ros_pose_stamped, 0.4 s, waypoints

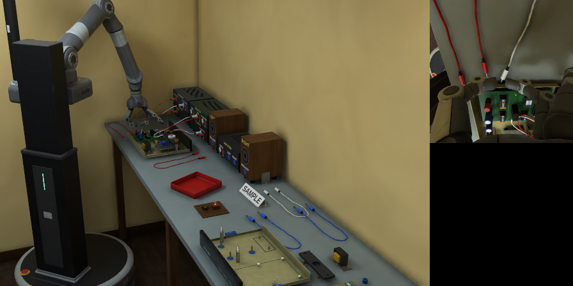R 519 -120 848, 2 -3 -100, 68 -73 4, 14, tips 0 -19 157, 30 125 157, 0 17 160, -30 124 157. Base. Camera -2004 -1590 1860, 87 35 -36, 37 -93 0
pose: {position: {x: 0.5192, y: -0.1196, z: 0.8484}, orientation: {x: 0.931, y: 0.364, z: 0.004, w: 0.019}}
gripper: {position: 0.0136}
thumb: {thumb_x: 0.0000, thumb_y: -0.0194, thumb_z: 0.1574}
index: {index_x: 0.0303, index_y: 0.1247, index_z: 0.1570}
middle: {middle_x: 0.0000, middle_y: 0.0174, middle_z: 0.1599}
ring: {ring_x: -0.0303, ring_y: 0.1244, ring_z: 0.1568}
base: {forward: 0.0000, left: 0.0000, turn_left: 0.000}

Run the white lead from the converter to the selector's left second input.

pose: {position: {x: 0.5362, y: -0.1225, z: 0.8257}, orientation: {x: 0.931, y: 0.364, z: 0.004, w: 0.014}}
gripper: {position: 0.0134}
thumb: {thumb_x: 0.0000, thumb_y: -0.0193, thumb_z: 0.1575}
index: {index_x: 0.0303, index_y: 0.1244, index_z: 0.1572}
middle: {middle_x: 0.0000, middle_y: 0.0177, middle_z: 0.1600}
ring: {ring_x: -0.0303, ring_y: 0.1244, ring_z: 0.1567}
